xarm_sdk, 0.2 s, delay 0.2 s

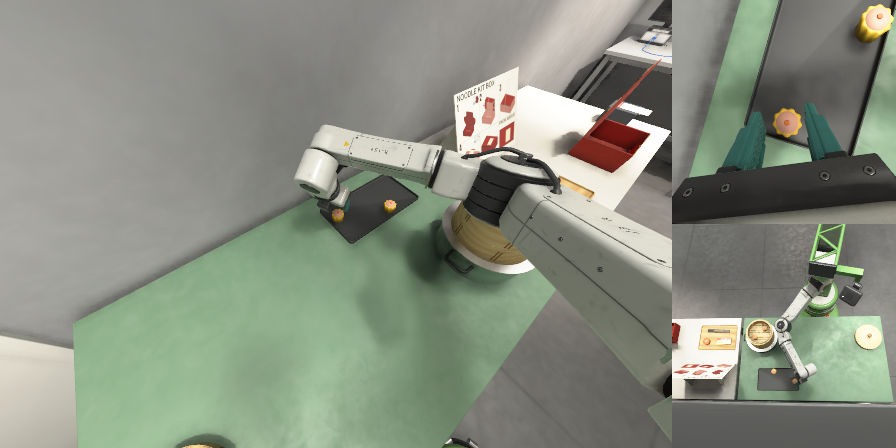R 936 -31 77, 31 -38 -87, -77 -63 0, 45. Base. Head -24 52. Camera 511 165 577, 56 -25 -79, -41 -91 0
arm.set_servo_cartesian([935.6, -30.6, 77.5, -179.9, -29.2, -50.7])
arm.set_gripper_position(408)
base.move(0.0, 0.0, 0.0)
head.move(-23.9, 52.1)

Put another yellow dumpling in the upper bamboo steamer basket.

arm.set_servo_cartesian([935.7, -30.7, 42.4, -179.9, -29.1, -49.0])
arm.set_gripper_position(381)
base.move(0.2, 0.2, 0.0)
head.move(-23.7, 52.1)
